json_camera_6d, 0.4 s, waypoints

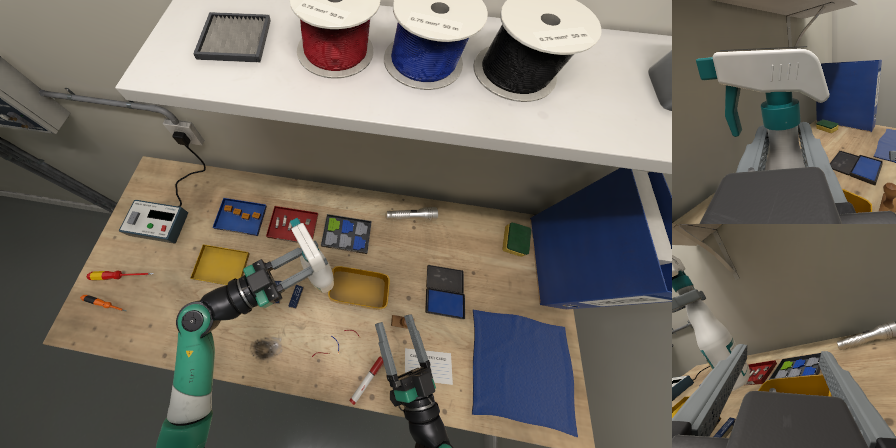R 132 223 574, -23 -90 36, 86 -2 51, 76. L -39 62 523, 87 -46 19, 49 81 -32, 30. Base. Camera 805, 0 -37 -93
{"right": {"position": [0.132, 0.223, 0.574], "rotation": [0.454, -0.425, -0.783, 0.861, -0.019, 0.509], "gripper": 0.076}, "left": {"position": [-0.039, 0.062, 0.523], "rotation": [0.007, -0.369, -0.929, 0.492, 0.810, -0.318], "gripper": 0.030}, "base": [0.000, 0.000, 0.000]}

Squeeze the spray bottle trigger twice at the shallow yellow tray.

{"right": {"position": [0.132, 0.223, 0.574], "rotation": [0.453, -0.430, -0.781, 0.863, -0.009, 0.506], "gripper": 0.076}, "left": {"position": [-0.038, 0.061, 0.521], "rotation": [0.005, -0.370, -0.929, 0.499, 0.806, -0.318], "gripper": 0.000}, "base": [-0.056, 0.114, 0.053]}
